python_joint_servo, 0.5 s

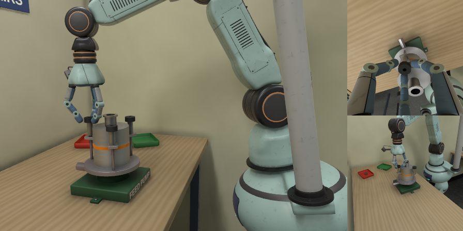R joints -19 12 93 -4 65 164, 445 149 197, -1 0 -100, -81 -59 1, 33, tips 0 -25 147, 19 12 146, -23 11 147. Torso joints 165. Base. Camera 26 799 356, 25 -95 -20, -97 -26 0
arm.servo_j([-0.331, 0.210, 1.616, -0.069, 1.142, 2.865])
arm.gripper.move(0.033)
arm.move_thumb(0.000, -0.025, 0.147)
arm.move_index(0.019, 0.012, 0.146)
arm.move_middle(-0.023, 0.011, 0.147)
torso.move(0.165)
base.move(0.000, 0.000, 0.000)

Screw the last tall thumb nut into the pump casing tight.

arm.servo_j([-0.336, 0.195, 1.608, -0.066, 1.158, 1.790])
arm.gripper.move(0.038)
arm.move_thumb(0.000, -0.027, 0.147)
arm.move_index(0.024, 0.014, 0.146)
arm.move_middle(-0.023, 0.013, 0.147)
